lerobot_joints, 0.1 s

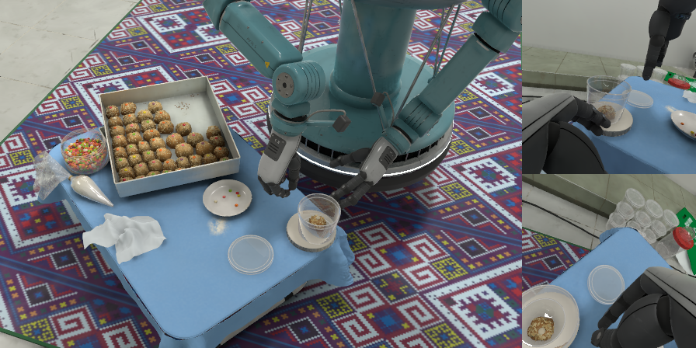R joints 32 16 -55 89 -3 -76 88, 429 -89 109, -28 21 -94, 81 -48 -35, 0, tips 15 38 125, 16 56 125, 6 44 71. L joints 14 4 -49 42 25 32 42, 318 -13 39, 12 -77 -63, -99 -15 0, 92, tips 15 7 124, 21 -100 125, 4 -100 125. Torso joints 24. Camera 1102 39 851, -67 -18 -72, -28 96 2
{"right_j1.pos": 32.5, "right_j2.pos": 16.1, "right_j3.pos": -55.5, "right_j4.pos": 88.5, "right_j5.pos": -2.6, "right_j6.pos": -76.1, "right_j7.pos": 88.3, "right_grip.pos": 0, "right_thumb_x.pos": 15.4, "right_thumb_y.pos": 38.0, "right_thumb_z.pos": 124.6, "right_index_x.pos": 16.1, "right_index_y.pos": 55.5, "right_index_z.pos": 125.3, "right_middle_x.pos": 6.2, "right_middle_y.pos": 43.7, "right_middle_z.pos": 71.3, "left_j1.pos": 14.5, "left_j2.pos": 3.5, "left_j3.pos": -48.6, "left_j4.pos": 41.5, "left_j5.pos": 25.2, "left_j6.pos": 32.2, "left_j7.pos": 41.9, "left_grip.pos": 96, "left_thumb_x.pos": 14.6, "left_thumb_y.pos": 6.8, "left_thumb_z.pos": 124.0, "left_index_x.pos": 21.0, "left_index_y.pos": -100.2, "left_index_z.pos": 125.4, "left_middle_x.pos": 3.8, "left_middle_y.pos": -100.0, "left_middle_z.pos": 125.5, "t1.pos": 23.8}

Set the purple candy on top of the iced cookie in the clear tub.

{"right_j1.pos": 33.5, "right_j2.pos": 17.2, "right_j3.pos": -57.8, "right_j4.pos": 88.8, "right_j5.pos": -1.6, "right_j6.pos": -73.3, "right_j7.pos": 82.8, "right_grip.pos": 0, "right_thumb_x.pos": 15.5, "right_thumb_y.pos": 39.7, "right_thumb_z.pos": 123.6, "right_index_x.pos": 16.0, "right_index_y.pos": 53.8, "right_index_z.pos": 124.7, "right_middle_x.pos": 6.1, "right_middle_y.pos": 43.6, "right_middle_z.pos": 71.8, "left_j1.pos": 14.5, "left_j2.pos": 3.5, "left_j3.pos": -48.6, "left_j4.pos": 41.5, "left_j5.pos": 25.2, "left_j6.pos": 32.2, "left_j7.pos": 41.9, "left_grip.pos": 95, "left_thumb_x.pos": 14.7, "left_thumb_y.pos": 6.8, "left_thumb_z.pos": 124.0, "left_index_x.pos": 21.0, "left_index_y.pos": -100.1, "left_index_z.pos": 125.4, "left_middle_x.pos": 3.8, "left_middle_y.pos": -100.2, "left_middle_z.pos": 125.5, "t1.pos": 23.7}
